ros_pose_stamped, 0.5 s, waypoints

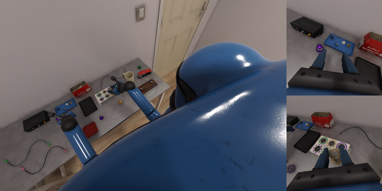R 564 -109 891, 71 41 -57, 50 -86 0, 36. L 608 250 867, 80 23 -56, 28 -96 0, 51. Base. Camera 80 -42 1538, 37 -31 -88, -65 -76 0
right_pose: {position: {x: 0.5637, y: -0.1090, z: 0.8913}, orientation: {x: -0.857, y: -0.231, z: -0.445, w: 0.122}}
right_gripper: {position: 0.0360}
left_pose: {position: {x: 0.6079, y: 0.2501, z: 0.8666}, orientation: {x: -0.873, y: -0.124, z: -0.466, w: 0.067}}
left_gripper: {position: 0.0510}
base: {forward: 0.0000, left: 0.0000, turn_left: 0.000}

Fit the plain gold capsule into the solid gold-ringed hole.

right_gripper: {position: 0.0332}
left_pose: {position: {x: 0.6271, y: 0.3139, z: 0.8728}, orientation: {x: -0.863, y: -0.180, z: -0.461, w: 0.097}}
base: {forward: 0.0000, left: -0.0001, turn_left: 0.000}
